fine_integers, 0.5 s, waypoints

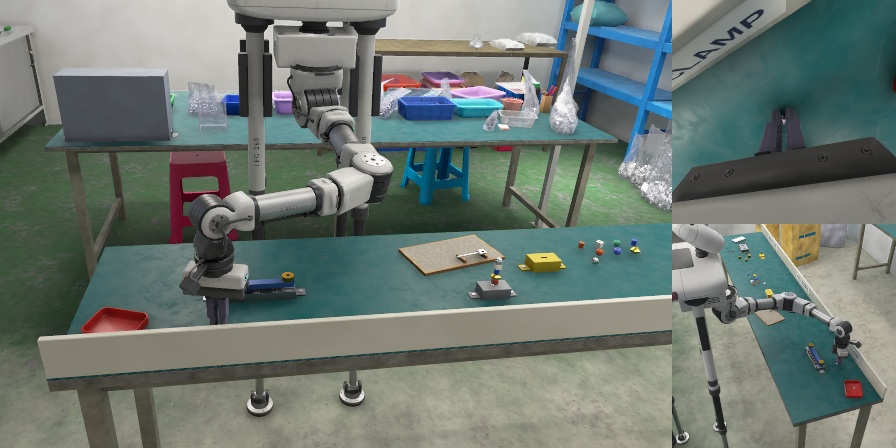R 770 -240 865, 1 0 -100, -23 -97 0, 7. Base. Camera 1636 -167 1502, -88 15 -44, 15 99 4
77049,-24035,86513,31184,-3608,147,710,0,0,0

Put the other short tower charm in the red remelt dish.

77026,-24319,88013,31071,-3798,199,411,-37,26,1
